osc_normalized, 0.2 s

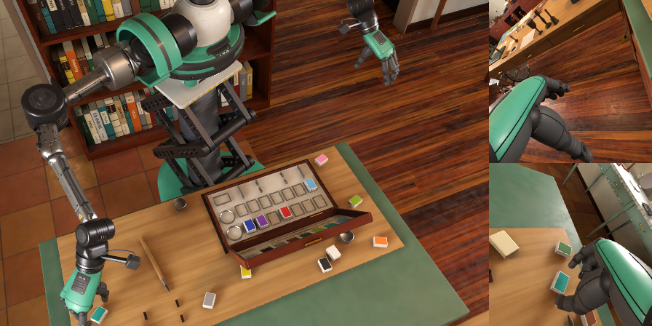R 405 -703 47, 0 0 -100, 34 -94 0, 31, tips 15 14 125, 15 78 125, 6 43 74, -10 41 66, -21 39 59. L 449 342 148, 1 0 -100, -100 -1 -1, 96, tips 15 12 123, 21 -106 124, 4 -106 125, -13 -107 122, -28 -104 102. Base. Camera 903 -722 1075, -42 44 -79, 72 69 0

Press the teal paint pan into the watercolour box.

[-0.002, 0.003, -0.069, 0.000, 0.000, 0.000, 0.46, 0.001, 0.018, 0.000, 0.000, -0.025, 0.000, 0.000, 0.000, 0.000, 0.000, 0.000, 0.000, 0.000, 0.000, 0.000, 0.000, 0.000, 0.000, 0.000, 0.000, 0.000, -1.00, 0.000, 0.000, 0.000, 0.000, 0.000, 0.000, 0.000, 0.000, 0.000, 0.000, 0.000, 0.000, 0.000, 0.000, 0.000, 0.000, 0.000, 0.000]
